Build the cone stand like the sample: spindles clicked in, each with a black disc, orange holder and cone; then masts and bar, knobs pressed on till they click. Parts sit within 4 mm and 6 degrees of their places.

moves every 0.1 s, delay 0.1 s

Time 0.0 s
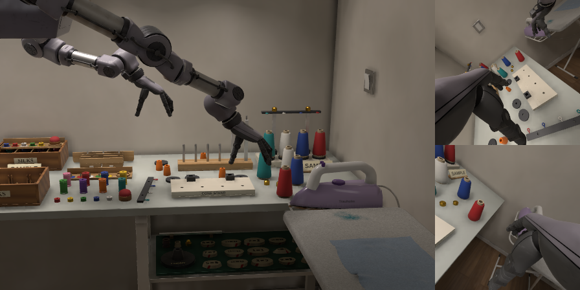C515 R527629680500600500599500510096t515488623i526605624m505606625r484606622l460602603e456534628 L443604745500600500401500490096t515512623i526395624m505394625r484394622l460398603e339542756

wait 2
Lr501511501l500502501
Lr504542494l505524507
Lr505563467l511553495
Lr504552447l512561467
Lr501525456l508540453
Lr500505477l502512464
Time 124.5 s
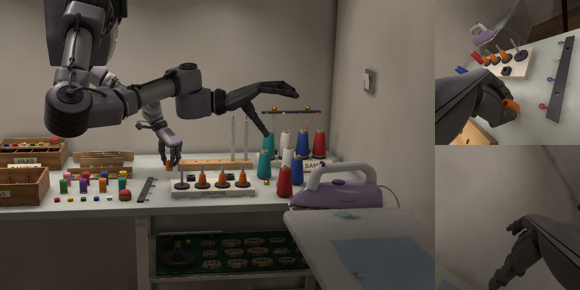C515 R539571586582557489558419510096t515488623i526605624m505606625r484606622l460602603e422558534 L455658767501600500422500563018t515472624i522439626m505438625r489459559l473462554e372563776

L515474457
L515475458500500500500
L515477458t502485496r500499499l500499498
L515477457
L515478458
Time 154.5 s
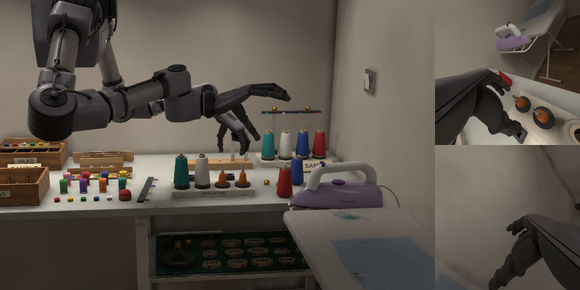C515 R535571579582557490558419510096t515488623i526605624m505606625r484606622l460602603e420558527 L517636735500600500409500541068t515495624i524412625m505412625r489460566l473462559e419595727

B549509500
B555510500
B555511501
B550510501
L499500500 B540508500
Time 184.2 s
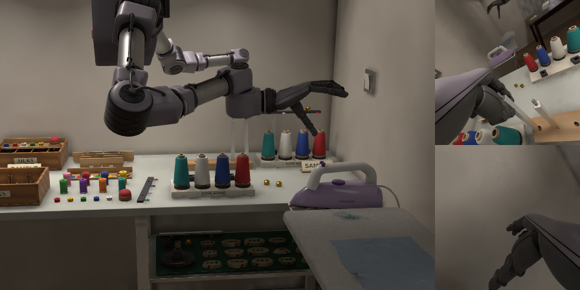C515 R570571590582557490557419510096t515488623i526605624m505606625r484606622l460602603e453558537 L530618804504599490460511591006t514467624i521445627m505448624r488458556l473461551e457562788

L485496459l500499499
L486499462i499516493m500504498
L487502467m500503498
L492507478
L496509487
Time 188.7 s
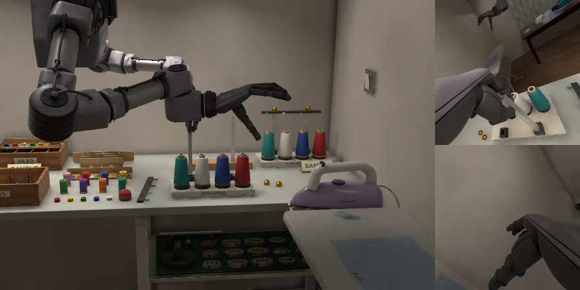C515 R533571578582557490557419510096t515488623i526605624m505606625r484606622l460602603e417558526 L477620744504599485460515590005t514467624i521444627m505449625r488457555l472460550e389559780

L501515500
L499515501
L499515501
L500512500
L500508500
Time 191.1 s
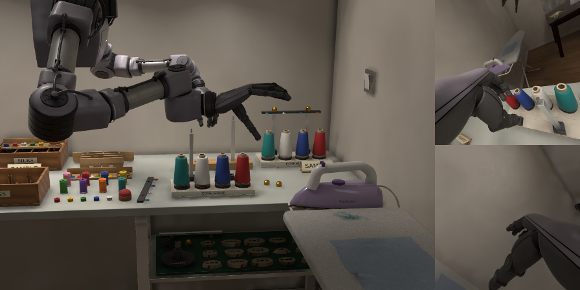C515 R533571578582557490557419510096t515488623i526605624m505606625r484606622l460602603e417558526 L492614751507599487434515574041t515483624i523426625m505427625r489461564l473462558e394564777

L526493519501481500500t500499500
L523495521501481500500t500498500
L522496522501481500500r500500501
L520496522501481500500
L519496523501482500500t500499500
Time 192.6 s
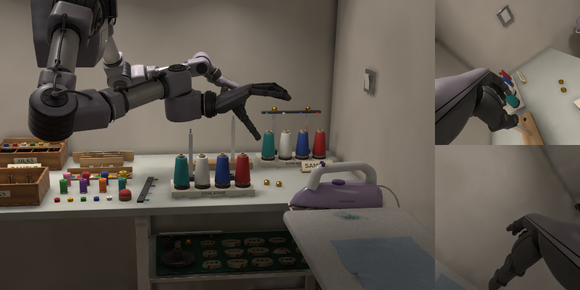C515 R533571578582557490557419510096t515488623i526605624m505606625r484606622l460602603e417558526 L518609796512599502404512476042t515482624i523424625m505425625r489460566l473462559e410574768

L499507528501486501500
L498509522501489501500
L499511513501493500500
L499511505
L499507501
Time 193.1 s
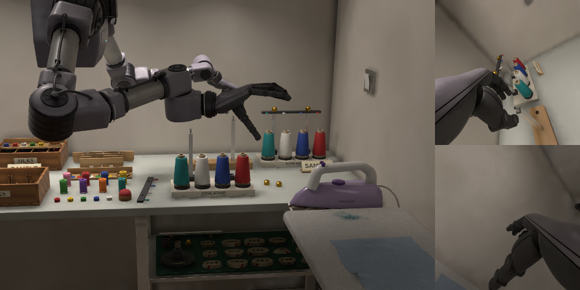C515 R533571578582557490557419510096t515488623i526605624m505606625r484606622l460602603e417558526 L517614805511599504409512460042t515482624i523424625m505425625r489460566l473462559e413575766

hold
L500500500
hold
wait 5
L500507500
L500514501t500496500i500504500m500503500
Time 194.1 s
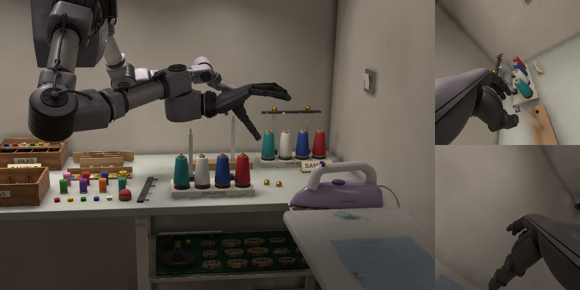C515 R533571578582557490557419510096t515488623i526605624m505606625r484606622l460602603e417558526 L517614806511599505409512460042t515482624i523424625m505425625r489460566l473462559e413575766

L500522500m500504500
L501526500t500496500i500504500m500504500
L500525500t500496500i500504500m500504500
L500521500i500504500m500504500
L500515500t500496500i500504500m500504500
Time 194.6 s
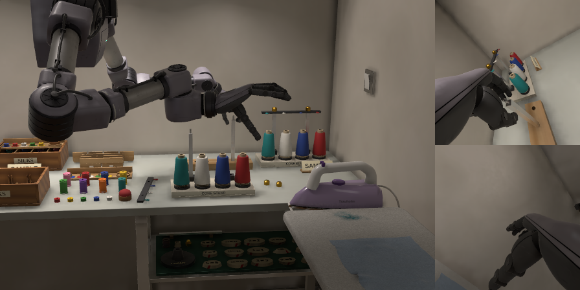C515 R533571578582557490557419510096t515488623i526605624m505606625r484606622l460602603e417558526 L517627806511599505409512460032t515477624i523430625m505430625r489460566l473462559e415579761

L500508500t500496500i500504500m500504500
L500503500t500496500i500504500m500504500
Lt500496500i500504500m500504500
Lt500496500i500504500m500504500
Lt500496500i500504500m500504500
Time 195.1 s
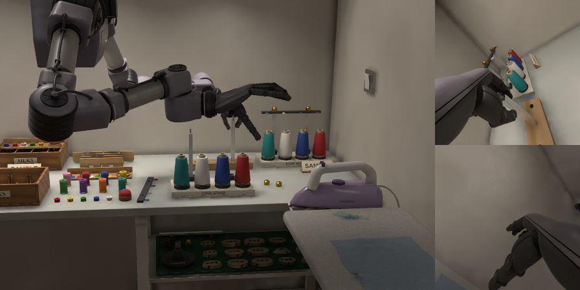C515 R533571578582557490557419510096t515488623i526605624m505606625r484606622l460602603e417558526 L517630806511599505409512460022t515472624i522435625m505436625r489460566l473462559e416580760

Lt500496500i500504500m500504500
Lt500496500i500505500m500504500
Lt500496500i500505500m500504500
Lt500496500i500505500m500504500
Lt500501500i500499500m500504500
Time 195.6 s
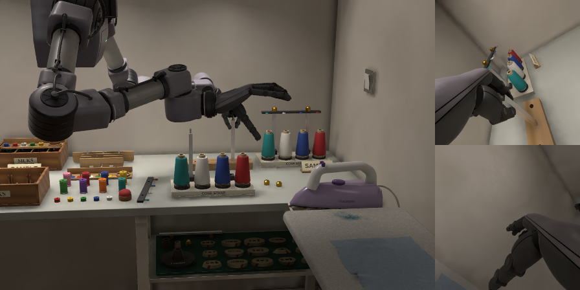C515 R533571578582557490557419510096t515488623i526605624m505606625r484606622l460602603e417558526 L517630806511599505409512460011t515467624i522441626m505442625r489460566l473462559e416580760

Li500499499m500504500
Lm500505500
Lt500498500i500501500m500503500
Lt501492498i500504499m500501499r500500499l500500499
Lt501489497i499506499m500501498r500500497l500500497
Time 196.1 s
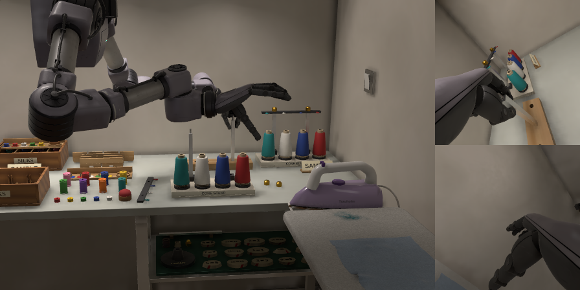C515 R533571578582557490557419510096t515488623i526605624m505606625r484606622l460602603e417558526 L517630806511599505409512460008t515467625i522440625m505448625r489460566l473462559e416580760

L500495500
L500487500i499507498m500502499r500500497
L500476501t501490497i499509497m500502499r500500497l500500498
L500469498t502488497i499510497m500503499r500500497l500500498
L499473483t502486495m500503498r500500497l500500498
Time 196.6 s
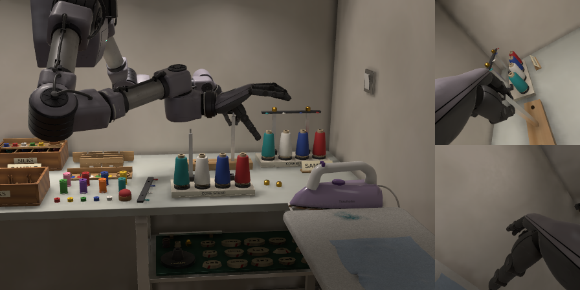C515 R533571578582557490557419510096t515488623i526605624m505606625r484606622l460602603e417558526 L517623806511599505409512460005t514465624i521441626m505449624r489460562l473462556e414578763

L498483465t503484495i499511496m500504498r500500497l500499498
L496490453t503483494i499513495m500504498l500499498
L496491450t503483494i499514495r500499498l500499498
L496492450t503482494i499515495r500499498l500499498
L497493449t503482493m500503499
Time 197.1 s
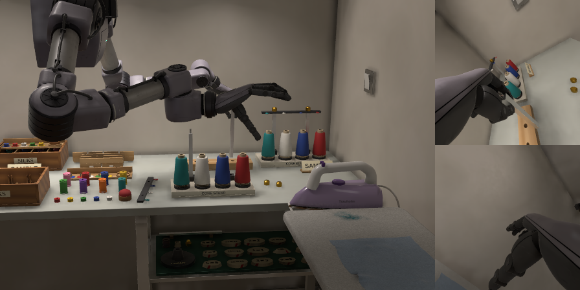C515 R533571578582557490557419510096t515488623i526605624m505606625r484606622l460602603e417558526 L516615788511599505409513460002t515463624i522441626m505451623r489460558l473461553e409583757

L497494449
L496495450i499516494r500499499l500499499
L496496450500500501500
L497497454
L498499462m500502499r500498499
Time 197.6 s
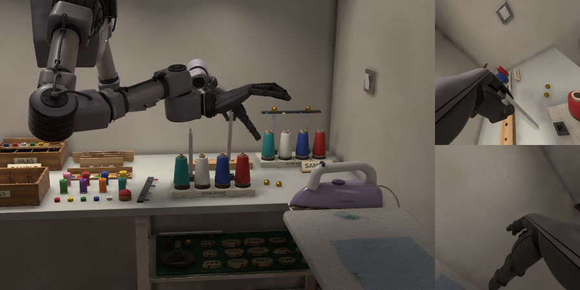C515 R533571578582557490557419510096t515488623i526605624m505606625r484606622l460602603e417559526 L513612760511599505409512460002t515463624i522440626m505451623r488458556l472460551e410594734

L498502471
L498506482
L500507492
L500505498
L500502500
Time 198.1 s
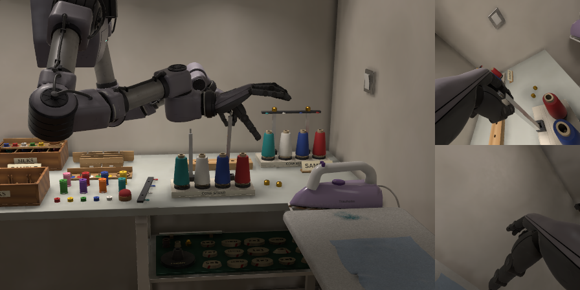C515 R533571578582557490557419510096t515488623i526605624m505606625r484606622l460602603e417558526 L512614747511599505409512460002t515463624i522440626m505451623r488457555l472460551e411597716

hold
hold
hold
Lt503483494i499517493m500501500
hold
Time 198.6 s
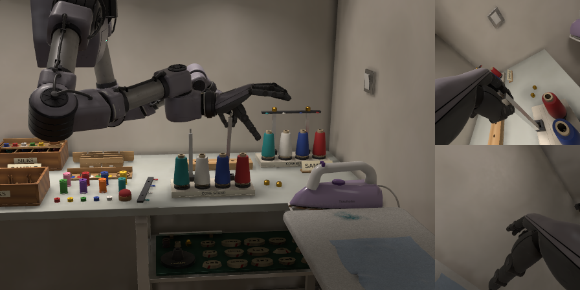C515 R533571578582557490557419510096t515488623i526605624m505606625r484606622l460602603e417558526 L512614747511599505409512460002t515463624i522440626m505451623r488457555l472460551e411597716

L501499501500499500500
hold
hold
hold
L500507501498500498500
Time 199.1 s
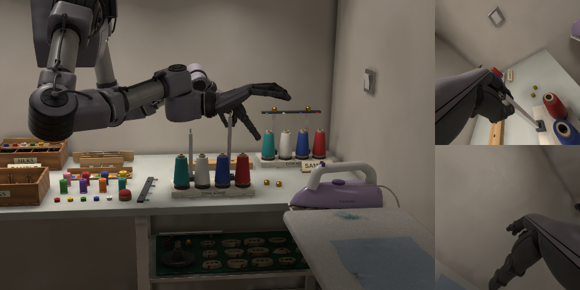C515 R533571578582557490557419510096t515488623i526605624m505606625r484606622l460602603e417558526 L512614747511599505409512459002t514463624i521441626m505451623r488457555l472460551e411597716

L499513502497500496500
L500516504
L502515505
L502515503500500499500
L500516500
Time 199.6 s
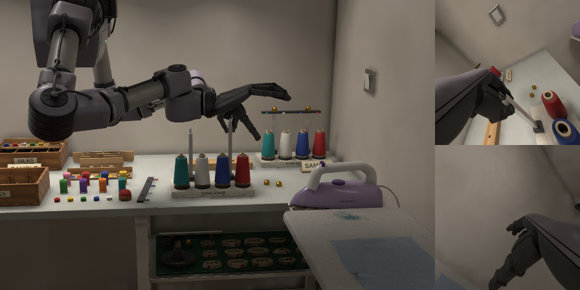C515 R533571578582557490557419510096t515488623i526605624m505606625r484606622l460602603e417558526 L513621748514599502410514459002t514463624i521441626m505451623r488457555l472460551e407597719

L499516499
L500515500t504482493m500500501
L500511500
L500507499
L500503500
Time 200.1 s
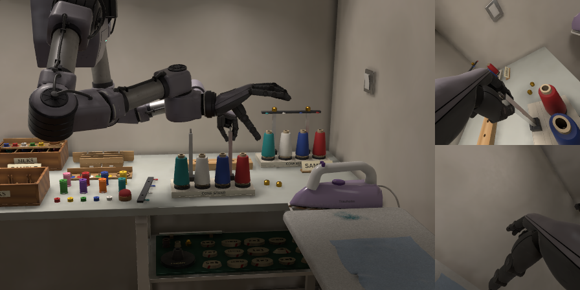C515 R533571578582557490557419510096t515488623i526605624m505606625r484606622l460602603e417558526 L513629748515599503410514459002t515463624i521441626m505451624r488457555l472460551e406597718

hold
hold
hold
hold
Lt502491497i499509497
Lt500499500i500501500
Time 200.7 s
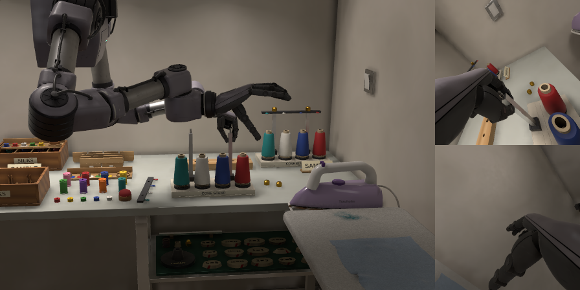C515 R533571578582557490557419510096t515488623i526605624m505606625r484606622l460602603e417558526 L513629748515599503410514459002t515463624i522441626m505451624r488457555l472460551e406597718

L500499500t500501500i500499500m500499500
L500497500
L500490500t500501500i500499500m500498500
L500481500m500498500
L498471500500501500500t500505499i500496499m500494500
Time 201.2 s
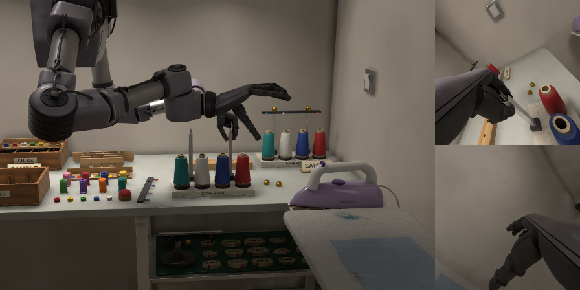C515 R533571578582557490557419510096t515488623i526605624m505606625r484606622l460602603e417558526 L512625748515599502410514459007t515465624i522438626m505449624r488457555l472460551e406597718

L493464501t500508500i501494499m500487501r500502505l500501504
L479462503500503501500t500511500i501491499m500484501r500503506l501503505
L465467504500506502500t500512501i501490500m500484501r500501506l501502506
L452479504500508503500t500512500i501490500m500486500r500501505l500501504
L447491502500509503500r500501505l500500503
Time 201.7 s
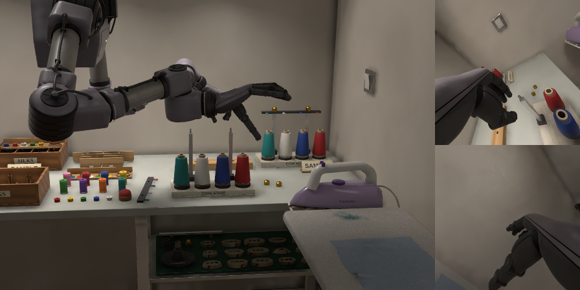C515 R533571578582557490558419510096t515488623i526605624m505606625r484606622l460602603e417558526 L502608750514599502407513465033t515478624i523428625m505431625r488459561l473462556e401596726

L444501498500509503500t500503500i500497500l500500502
L444508496500509503500m500498500
L446512493499509503500l500500501
L447513490499510503500
L449517487499510503500
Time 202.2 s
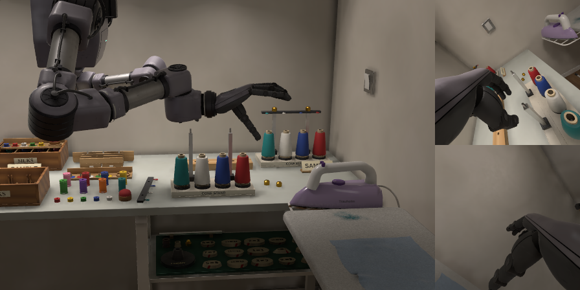C515 R533571578582557490558419510096t515488623i526605624m505606625r484606622l460602603e417558526 L469611747508600501402508483044t515483624i523423625m505424625r489460566l473462559e361570757

L451522484499509503500
L454528483500508503500
L459533483500507503500
L464540484500506502500
L470544486500506502500
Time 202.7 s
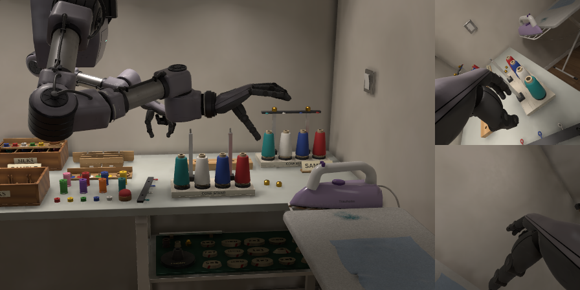C515 R533571578582557490558419510096t515488623i526605624m505606625r484606622l460602603e417558526 L445628739503600500400503497044t515482625i523423625m505424625r489460566l473462559e341561744

L476548487499505502500
L481551490499503501500
L487551493500502501500
L492549495500502501500
L496541497
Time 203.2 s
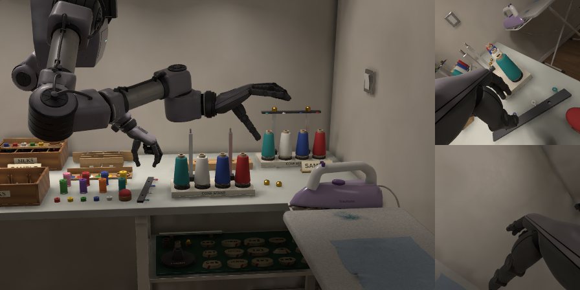C515 R533571578582557490557419510096t515488623i526605624m505606625r484606622l460602603e417559526 L436652734501600500400501503044t515482625i523423625m505424625r489460566l473462559e339568726

L498533499
L499522500
L500514500
L500507500
hold
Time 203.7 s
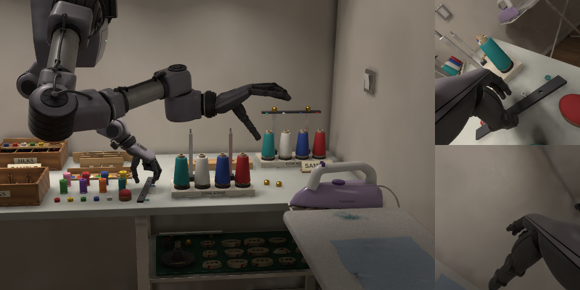C515 R533571578582557490557419510096t515488623i526605624m505606625r484606622l460602603e417558526 L435665734501600499400501504044t515482625i523423625m505424625r489460566l473462559e344574720

hold
hold
hold
L500505501t500499500i500501500
L500510501501500500500t500495500i500505500m500504500
L500513500m500505500
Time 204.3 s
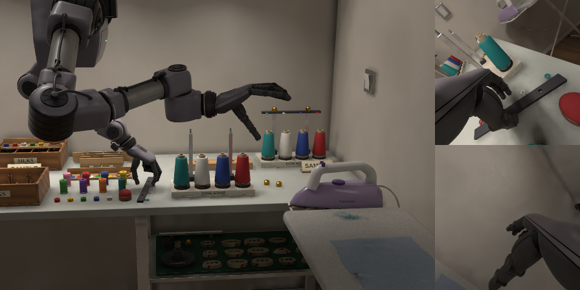C515 R533571578582557490557419510096t515488623i526605624m505606625r484606622l460602603e417558526 L435667734501600500400501504042t515481625i523425626m505424625r489460566l473462559e345575720

L500513500t500495500i499505500
L500509500i500501500m500501500
L500505500t501491498i500505499m500503499r500500499l500500499
Lt500499500i500501500m500501500r500500501l500501500
L500501500t501493498i500505499m500504499r500500499l500500499
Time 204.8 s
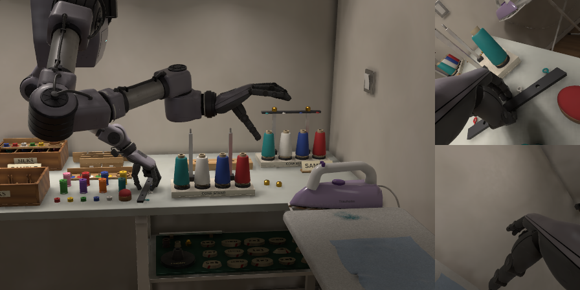C515 R533571578582557490557419510096t515488623i526605624m505606625r484606622l460602603e417558526 L435672734501600500400501504027t515473624i522431625m505430625r489460565l473462559e347577719

Lt500503501i500499501m500500501r500500501l500500501
Lt500503501
Lt500506501i500498500
hold
Lt500505501
Lt499504501
hold
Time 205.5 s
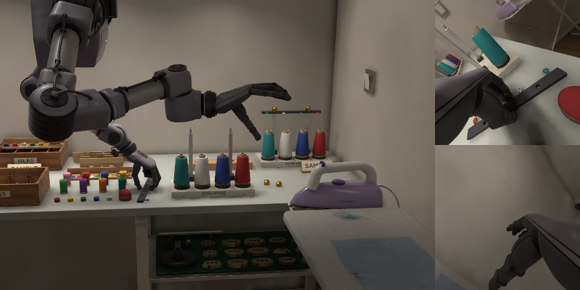C515 R533571578582557490557419510096t515488623i526605624m505606625r484606622l460602603e417558526 L436672734501600500400501503030t515476624i523430625m505430625r489460566l473462560e347577719

hold
Lt499504500
L500501501t500497500i500502500m500504500
Lt500495500i500504501m500505500
Lm500506500
Lt500494500i500505500m500506500
Lt500494500i499507500m500506500
Lt500493500i499507500m500506500
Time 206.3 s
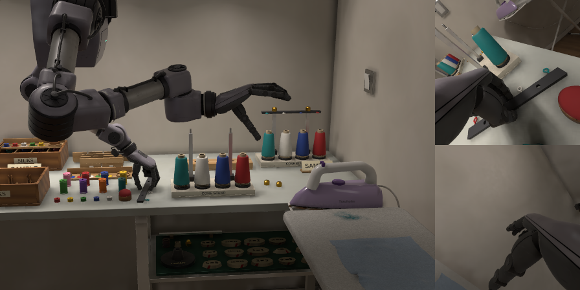C515 R533571578582557490557419510096t515488623i526605624m505606625r484606622l460602603e417558526 L435671734501600500400501503022t515474625i522435626m505437626r489460566l473462560e347577719

Lt500497499i499506499m500501499
Lt500495499i500502499m500502499
Lt500490497i500503498m500504498r500500499l500500499
Lt501486496i500505498m500506498r500500497l500500497
hold
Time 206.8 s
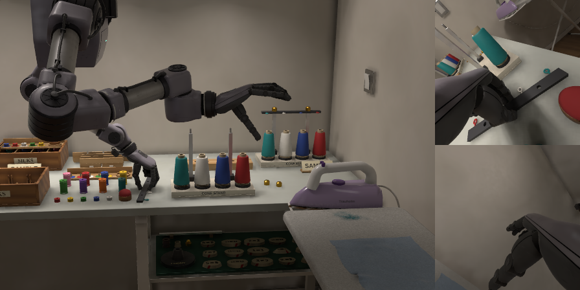C515 R533571578582557490557419510096t515488623i526605624m505606625r484606622l460602603e417558526 L435671734501600500400501503018t515473625i522439625m505440625r489460566l473462559e347577719

Lr500500497
Lr500500497l500500498
Ll500500498
L500498499r500500497l500500498
L500494499r500500497l500500498
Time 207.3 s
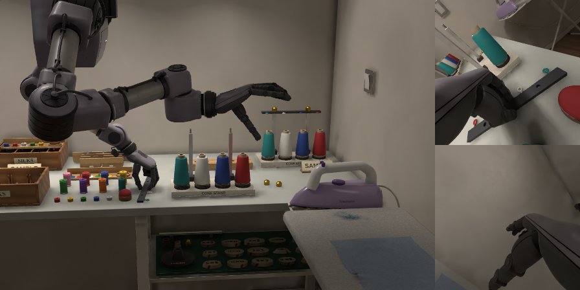C515 R533571578582557490557419510096t515488623i526605624m505606625r484606622l460602603e417558526 L435672734501600500400501504017t515472624i522439625m505440625r489460561l473462555e347577719

L501486500
L501477500r500499497l500499498
L503467497500501500500
L505457493500503500500
L509453488500505500500r500499499l500499498
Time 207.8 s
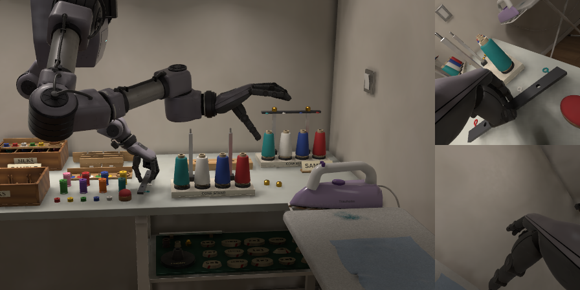C515 R533571578582557490557419510096t515488623i526605624m505606625r484606622l460602603e417558526 L436662733501600500400501504017t515472624i522439625m505440626r488459557l473462553e343573720

L514452483500507500500
L520454476499510500500
L525460472499513500500r500499499l500499499
L530466469499515500500
L534474469499517500500
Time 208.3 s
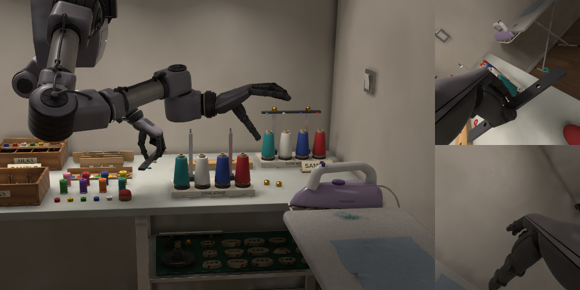C515 R533571578582557490557419510096t515488623i526605624m505606625r484606622l460602603e417559526 L444637723501600500402501520017t515472624i522439625m505440626r488458556l472461551e343574715

L535480472500519500500
L535484477500520500500
L534485482499520500500
L532486489499520500500
L531487496499520500500
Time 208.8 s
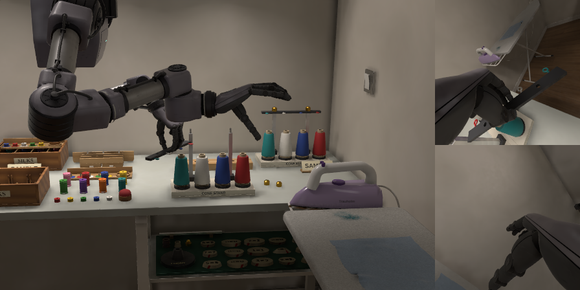C515 R533571578582556490557419510096t515488623i526605624m505606625r484606622l460602603e417559526 L462626709501600500414501551017t515472624i522439625m505440626r488457555l472460551e366589701

L530487502499520500500
L527487508500519500500
L526487514500519500500
L525487519499519500500
L524487526499519500500
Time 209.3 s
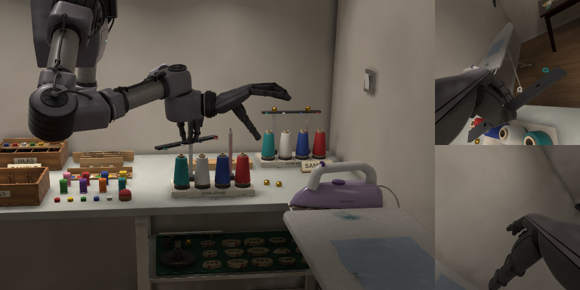C515 R533571578582557490557419510096t515488623i526605624m505606625r484606622l460602603e417558526 L477619711501600500439501579017t515472624i522439625m505440626r488457555l472460551e389596719

L522488532500519500500
L521488538500519500500
L520489543499518500500
L518491546499517500500
L514494543500515500500
